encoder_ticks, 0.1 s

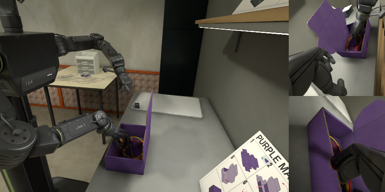R joints 55 28 -91 99 21 -50 41, 492 -1 855, 18 -10 -98, 69 72 6, 11, tips 12 26 104, 17 50 105, 4 49 106, -11 43 102, -23 46 92. L joints 103 80 -119 129 72 -40 16, 426 244 1020, 0 0 -100, -78 63 0, 27, tips 13 -12 90, 13 -67 92, 5 -37 63, -8 -34 56, -18 -33 50. Torso joints 808. Base. Camera 687 -594 1392, -15 90 -40, 98 18 3
2669,2366,1012,3169,2281,1475,2516,11,12,26,104,17,50,105,4,49,106,-11,43,102,-23,46,92,3221,2955,694,3511,2865,1595,2229,27,13,-12,90,13,-67,92,5,-37,63,-8,-34,56,-18,-33,50,808,0,0,2048

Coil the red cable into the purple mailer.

2730,2407,965,3111,2518,1628,2351,0,13,38,101,17,44,103,4,42,103,-11,43,101,-23,46,92,3222,2957,694,3511,2867,1595,2226,27,13,-12,90,13,-67,91,5,-37,62,-8,-34,56,-17,-33,50,808,0,0,2048
